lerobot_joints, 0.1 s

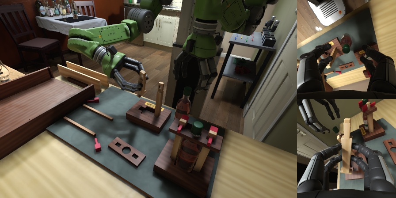R joints 11 -10 48 51 117 -139 72, 443 -48 1003, -16 89 -42, 90 -4 -43, 17, tips 19 -15 146, 18 19 146, -18 16 146, -18 -17 146. L joints -16 -42 84 73 118 151 16, 390 108 1036, 0 0 -100, 47 88 0, 77, tips 18 46 146, 18 -46 147, -18 -46 147, -18 46 147. Torso joints 837. Base. Camera 853 196 1281, -72 -37 -59, -49 87 6
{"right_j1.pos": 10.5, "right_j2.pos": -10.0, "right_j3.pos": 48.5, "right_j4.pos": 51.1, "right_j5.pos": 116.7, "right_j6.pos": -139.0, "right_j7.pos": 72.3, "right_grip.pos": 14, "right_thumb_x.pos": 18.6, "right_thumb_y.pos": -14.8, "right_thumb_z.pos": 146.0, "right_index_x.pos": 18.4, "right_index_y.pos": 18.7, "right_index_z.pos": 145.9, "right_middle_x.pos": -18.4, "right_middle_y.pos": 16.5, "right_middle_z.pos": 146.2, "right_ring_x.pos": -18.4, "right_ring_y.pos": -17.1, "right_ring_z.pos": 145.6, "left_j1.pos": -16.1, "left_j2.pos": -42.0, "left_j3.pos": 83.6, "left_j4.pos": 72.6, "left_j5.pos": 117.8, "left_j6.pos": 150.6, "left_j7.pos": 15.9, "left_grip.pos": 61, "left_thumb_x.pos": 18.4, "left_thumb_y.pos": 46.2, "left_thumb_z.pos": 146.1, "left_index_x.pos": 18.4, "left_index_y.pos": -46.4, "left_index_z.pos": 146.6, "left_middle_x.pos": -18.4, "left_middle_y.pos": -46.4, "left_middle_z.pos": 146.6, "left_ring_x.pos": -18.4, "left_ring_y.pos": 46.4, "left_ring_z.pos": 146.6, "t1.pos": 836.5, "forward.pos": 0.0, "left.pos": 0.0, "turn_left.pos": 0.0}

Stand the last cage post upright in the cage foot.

{"right_j1.pos": 10.8, "right_j2.pos": -10.1, "right_j3.pos": 45.4, "right_j4.pos": 51.4, "right_j5.pos": 120.8, "right_j6.pos": -138.5, "right_j7.pos": 62.6, "right_grip.pos": 2, "right_thumb_x.pos": 18.6, "right_thumb_y.pos": -1.5, "right_thumb_z.pos": 140.2, "right_index_x.pos": 18.4, "right_index_y.pos": 0.6, "right_index_z.pos": 138.5, "right_middle_x.pos": -18.4, "right_middle_y.pos": -3.7, "right_middle_z.pos": 137.6, "right_ring_x.pos": -18.4, "right_ring_y.pos": 0.6, "right_ring_z.pos": 138.6, "left_j1.pos": -16.1, "left_j2.pos": -42.0, "left_j3.pos": 83.6, "left_j4.pos": 72.6, "left_j5.pos": 117.8, "left_j6.pos": 150.6, "left_j7.pos": 15.9, "left_grip.pos": 61, "left_thumb_x.pos": 18.4, "left_thumb_y.pos": 46.2, "left_thumb_z.pos": 146.1, "left_index_x.pos": 18.4, "left_index_y.pos": -46.6, "left_index_z.pos": 146.1, "left_middle_x.pos": -18.4, "left_middle_y.pos": -46.6, "left_middle_z.pos": 146.1, "left_ring_x.pos": -18.4, "left_ring_y.pos": 46.6, "left_ring_z.pos": 146.1, "t1.pos": 836.5, "forward.pos": 0.1, "left.pos": 0.0, "turn_left.pos": 0.0}
